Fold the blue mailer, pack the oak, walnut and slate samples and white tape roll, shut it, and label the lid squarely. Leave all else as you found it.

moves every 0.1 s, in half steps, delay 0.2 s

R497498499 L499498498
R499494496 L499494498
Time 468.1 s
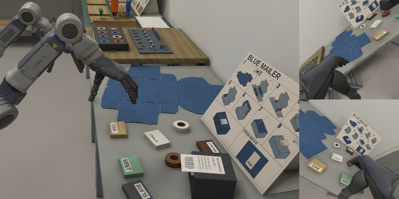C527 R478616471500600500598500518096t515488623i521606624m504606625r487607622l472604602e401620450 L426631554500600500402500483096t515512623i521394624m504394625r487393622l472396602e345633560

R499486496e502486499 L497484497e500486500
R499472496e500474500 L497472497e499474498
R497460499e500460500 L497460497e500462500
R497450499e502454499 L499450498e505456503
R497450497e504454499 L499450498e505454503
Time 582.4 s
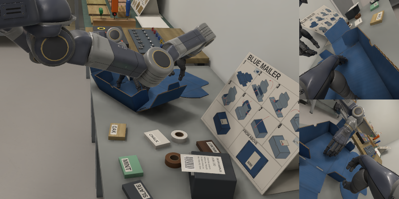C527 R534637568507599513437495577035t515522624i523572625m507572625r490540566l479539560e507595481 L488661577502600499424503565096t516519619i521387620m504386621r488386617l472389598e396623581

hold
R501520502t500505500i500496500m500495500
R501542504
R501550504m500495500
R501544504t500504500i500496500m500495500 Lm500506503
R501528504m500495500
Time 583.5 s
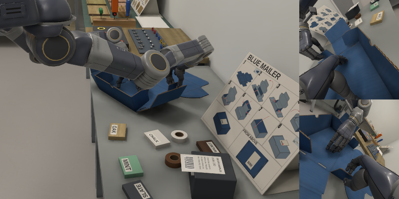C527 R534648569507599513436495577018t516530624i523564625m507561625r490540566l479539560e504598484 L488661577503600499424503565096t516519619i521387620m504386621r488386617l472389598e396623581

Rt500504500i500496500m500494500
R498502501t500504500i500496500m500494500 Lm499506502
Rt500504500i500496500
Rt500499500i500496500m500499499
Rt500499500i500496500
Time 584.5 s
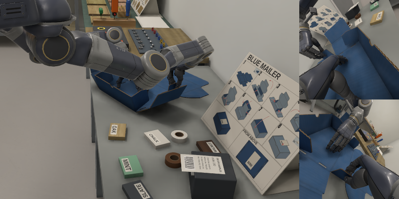C527 R534648569507599513437495577002t515535625i524552625m507552625r490540566l479539560e504598484 L488661577502600499424503565096t516519619i521387620m504386621r488386617l472389598e396622581

R474484479508500491500t504528487m499484491r500500497l501501497 L494520500504500505500
R471484476508500491500m501484491r500500497e503526444
R469488474510500491500r500500497l500500497 Lt501499500
R469490474510500491500r500500497l500500498
R467494475508500491500 Lm496506503
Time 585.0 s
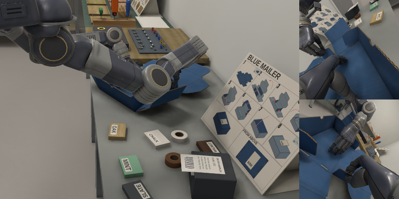C527 R530646565514597519436494577000t514539624i523551624m506551625r490540562l479540556e505606472 L488661577503600499425503566096t516520619i521387620m506387621r488386617l472389598e395623581

R467500475508500491500t505529486r500501497l500501498 Lt501499500
R467506475508500491500
R469510474508500491500 Lt501499500m495506502
R469516474506500492500t507529486r499501498l500501498
R471522474506500492500 Lm494507503
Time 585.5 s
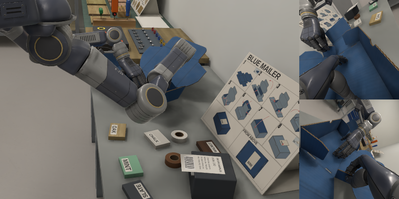C527 R524645560523593527436494576000t513538624i522551624m505551625r490541558l479540553e501615459 L488661576503600499425503566096t516520619i521387620m506386621r488386617l472389598e395622581

R471526476506498492500 Lm494507503
R474530479506498492500r500502499
R477534482504500494500e470528472
R482536485501500497500 Lt502500501
R491528490499500498500
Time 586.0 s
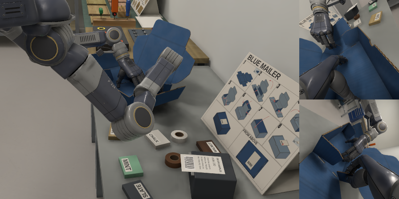C527 R516648554533587536435493576000t512539624i522551624m505551625r490542556l478541551e493624449 L488661576503600499425503566096t515520618i521387620m505386621r488386617l472389598e396622581

Lt503501500m495507502
hold
R503512501497500503500 Lt503500500
hold
R502514499
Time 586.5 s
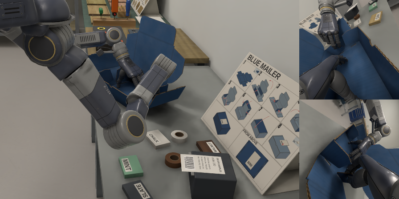C527 R513651552536585538435493575000t512539624i522551624m505551625r490543556l478541551e489627446 L488661576503600499425503566096t515520619i521387620m503387621r488386617l472389598e396622581

R499520496t508528487m499484490 Lm498506503
R494526496 Lm499506503
hold
Lm500506503
hold
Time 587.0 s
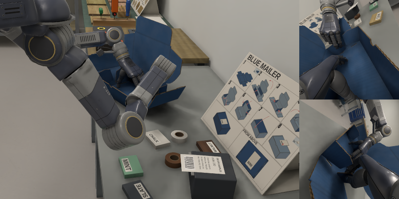C527 R513652551535586538435493575000t513539624i522551624m507551624r490543556l478541551e488628445 L488661577503600499425503566096t516520619i521387620m501387621r488386617l472389598e396622581

Lm501505503
L494516502t501503499i500497497m501501500r500497498l500497497
L494492502502500508500t504512495i500490492m501493494r500490493l499492493
L494460500502502506500t501513493i500489492m501492493r500490493
L496418499501496502500m501490492r500493494l499493493
Rt508528487 L489398499500486500500t501504496m501494496r500497497
L482404497499472496500t498500498m501496498e483488518
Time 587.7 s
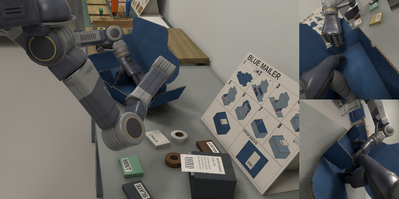C527 R512653551535586538435493575000t513539624i523551624m507551624r490543556l478541551e488629445 L488658577501600500425501566096t519529616i521379614m503382617r488378612l471382592e396621582

L478422497496458495500t496499500
L476446497498452494500t496499500
L478466497498450494500
L478480497498450494500
L479488498500450494500
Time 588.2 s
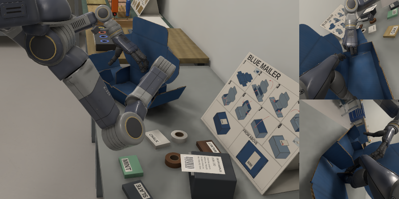C527 R513653551535586538435493575000t514539624i523551624m507551624r490543556l478541551e488628445 L483635577505600499409505541096t515532612i521375612m504375613r487375609l471381590e390621585

L477492499500452494500
L477492499500452494500
L479492498500450494500
L479492498500450494500
L479496498501452496500
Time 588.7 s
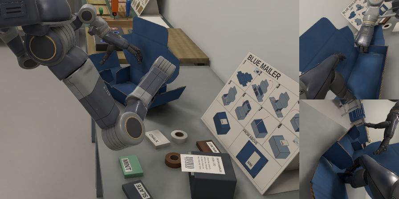C527 R513653551535586538435493575000t514539624i523551624m507551624r490543556l478541551e488628445 L477631577511599502401511496096t515532612i521375612m504375613r487375609l471381590e383629578

L481500500501452496500e500512481
L484504501501452496500
Rt509528486 L484506501503450497500
L485510500504450499500
L487512500503450497500
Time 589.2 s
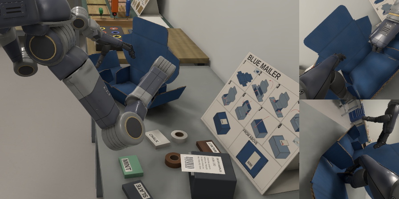C527 R513653551535586538435493575000t514539624i523551624m507551624r490543556l478541551e488628445 L472631577514599508414516452096t515532612i521375612m504375613r487375609l471381590e383634571

L488514502503450497500
L487514504504452499500
L489512504502460499500
L492508501502470499500
L496504501502484499500
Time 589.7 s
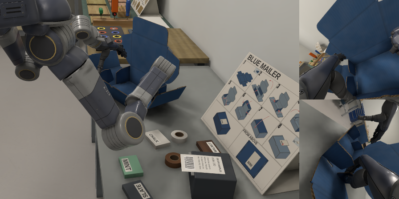C527 R513653551535586538435493575000t514539624i523551624m507551624r490543556l478541551e488628445 L469634578511598517445520419096t515532612i521375612m504375613r487375609l471381590e388636566

hold
L498500501
L497500499500500500500
L499504498
L499524498e487506498
L500544500
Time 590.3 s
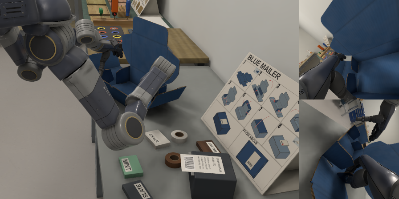C527 R513653551535586538435493575000t514539623i523551624m507551624r490543556l478541551e488628445 L467635578509598519458521412096t515532612i521375612m504375613r487375609l471381590e390636565

L503550503502500499500
L508542506
L516524512500500500500
L523506518496500501500
Rt510528486m497483490 L526498521492500502500
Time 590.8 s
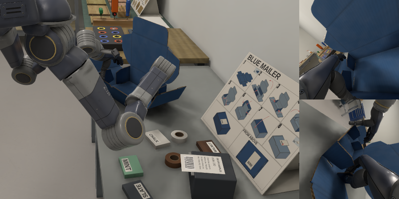C527 R513653551535586538435493575000t514539623i523551624m507551624r490543556l478541551e488628445 L469645579509598520458522412096t515532612i521375612m504375613r487375609l471381590e385638562

L523500518491500505500
L514504510491500505500
L506506504492500502500t501500499
L501506502492500502500
L501508502492500502500t502499500
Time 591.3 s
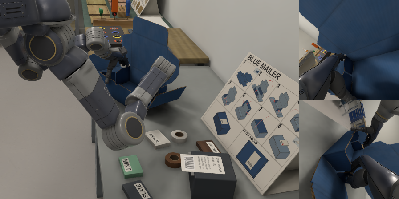C527 R513653551535586538435493575000t514539623i523551624m507551624r490543556l478541551e488628445 L474646583506599513457514411096t514532612i521375612m504375613r487375609l471381590e391635566

L503508501493500504500
L500510500491500505500
L501510502t502498501
Lt502498501m501502502
hold
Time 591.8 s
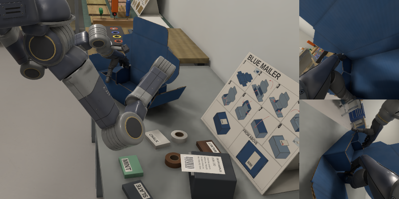C527 R513653551535586538435493575000t514539623i523551624m507551624r490543556l478541551e488628445 L474647583503600506456507410096t515532611i521375612m503374611r487375609l471380590e392634567

Lt500498501i500502501m501500500r500505504l501503503
Lt500496503i500504502
Rt507522491i499492497m498487493
Rt503508498i500497499m499495498
R501508497t500499500i500501500m500501500
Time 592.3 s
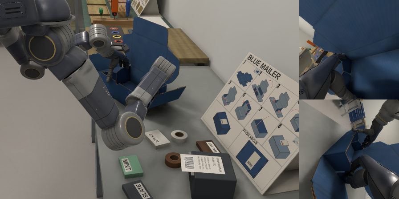C527 R513653551535586538435493575000t514539623i523551624m507551624r490543556l478541551e488628445 L474647583503600506457507410096t515531611i521377613m504374610r488378612l472383592e392634567

Rt500498500i500502500m500502500 Lm500501502
R501504497t501497500i500503500m500503500
R500500500t501496500i500504500m500504500
R498494501t501489500i500513501m500515500r500498504l500500503 L497510499t500497502
R494476496497500503500t500487500i500515501m500517500l500499503
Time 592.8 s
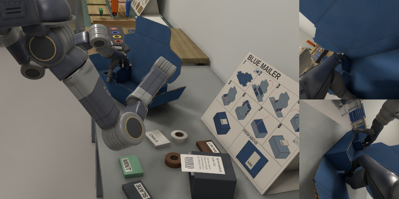C527 R513653551534586537435494576004t514535624i523554624m507554625r490543556l478541551e488628445 L475647583503600506457507410096t515530612i521379614m503370609r488380613l472384593e392634567

R491454490494500506500t500490500i500514500r500498507l501498506
R488442489492500509500i500508500r500500504l500499504 Lr500501501
R488438489491500511500r500500504l500500503 Lt500499500l500501500
R491436492487502517500r500500502l500500502 Lt500501500
R494438496485504524500r500500502e547450523 Li500499500
